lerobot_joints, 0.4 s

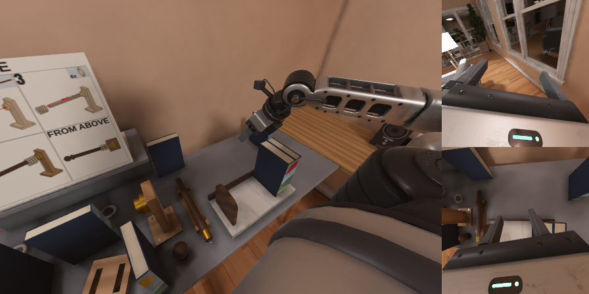R joints 92 106 -90 132 -102 62 24, 367 -398 1055, 53 4 -85, 8 -100 0, 54. L joints 12 6 91 140 34 -72 126, 174 622 1143, 55 83 -7, 74 -52 -43, 110. Torso joints 470. Base. Head -40 40. Camera 105 -55 1353, 58 -50 -64, -65 -76 0
{"right_j1.pos": 91.8, "right_j2.pos": 105.8, "right_j3.pos": -89.7, "right_j4.pos": 131.5, "right_j5.pos": -101.5, "right_j6.pos": 62.1, "right_j7.pos": 24.0, "right_grip.pos": 49, "left_j1.pos": 11.7, "left_j2.pos": 5.7, "left_j3.pos": 91.0, "left_j4.pos": 140.4, "left_j5.pos": 34.4, "left_j6.pos": -72.0, "left_j7.pos": 125.9, "left_grip.pos": 100, "t1.pos": 470.4, "forward.pos": 0.0, "left.pos": 0.0, "turn_left.pos": 0.0, "pan.pos": -40.4, "tilt.pos": 40.1}

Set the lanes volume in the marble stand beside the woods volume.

{"right_j1.pos": 91.2, "right_j2.pos": 102.5, "right_j3.pos": -89.2, "right_j4.pos": 132.9, "right_j5.pos": -101.3, "right_j6.pos": 61.9, "right_j7.pos": 23.9, "right_grip.pos": 67, "left_j1.pos": 11.8, "left_j2.pos": 5.7, "left_j3.pos": 90.9, "left_j4.pos": 140.4, "left_j5.pos": 34.4, "left_j6.pos": -72.0, "left_j7.pos": 125.9, "left_grip.pos": 100, "t1.pos": 470.4, "forward.pos": 0.4, "left.pos": -0.1, "turn_left.pos": 0.0, "pan.pos": -40.4, "tilt.pos": 40.1}
